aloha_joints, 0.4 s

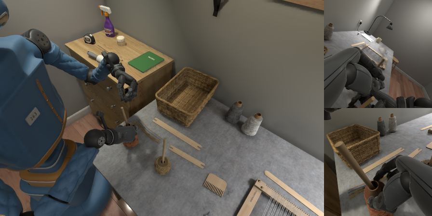R joints 55 35 -64 116 -141 55 -93, 497 2 132, -11 69 -72, 99 5 -10, 20, tips 17 22 123, 26 73 125, 6 44 74, -13 40 66. L joints 34 21 -18 124 59 -64 66, 495 32 301, -9 -94 -32, -99 10 0, 0, tips 17 -40 124, 24 -53 125, 6 -53 124, -13 -41 64. Torso joints 308. Camera 632 -496 822, 2 68 -74, 100 1 4
[0.599, 0.363, -0.314, 2.168, 1.026, -1.125, 1.156, 0.00, 0.017, -0.040, 0.124, 0.024, -0.053, 0.125, 0.006, -0.053, 0.124, -0.013, -0.041, 0.064, 0.954, 0.612, -1.116, 2.019, -2.458, 0.960, -1.615, 0.21, 0.017, 0.022, 0.123, 0.026, 0.073, 0.125, 0.006, 0.044, 0.074, -0.013, 0.040, 0.066, 0.308]

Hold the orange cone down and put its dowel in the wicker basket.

[0.536, 0.431, -0.251, 2.144, 1.132, -1.084, 1.057, 0.36, 0.017, -0.021, 0.124, 0.025, -0.072, 0.125, 0.006, -0.072, 0.124, -0.013, -0.040, 0.067, 0.954, 0.612, -1.116, 2.020, -2.460, 0.959, -1.615, 0.21, 0.017, 0.021, 0.123, 0.026, 0.072, 0.125, 0.006, 0.044, 0.074, -0.013, 0.040, 0.066, 0.308]
